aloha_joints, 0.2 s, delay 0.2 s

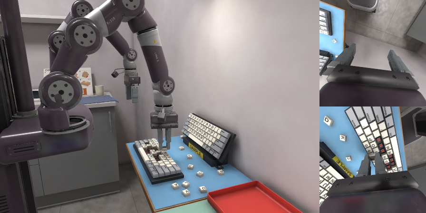R joints 2 27 13 122 -2 18 -69, 377 -201 65, 0 -1 -100, -94 35 0, 17. L joints -2 6 20 113 0 42 2, 382 178 177, 0 0 -100, 0 100 0, 94. Torso joints 692. Base. Camera 67 -816 369, 42 88 -22, 90 -44 -2
[-0.035, 0.103, 0.343, 1.972, -0.003, 0.725, 0.037, 1.00, 0.030, 0.468, 0.232, 2.130, -0.042, 0.313, -1.202, 0.18, 0.692, 0.000, 0.000, 0.000]

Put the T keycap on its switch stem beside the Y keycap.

[-0.034, 0.093, 0.365, 1.960, -0.001, 0.725, 0.035, 1.00, -0.124, 0.499, 0.238, 2.149, -0.017, 0.255, -1.295, 0.14, 0.693, 0.000, 0.000, 0.000]
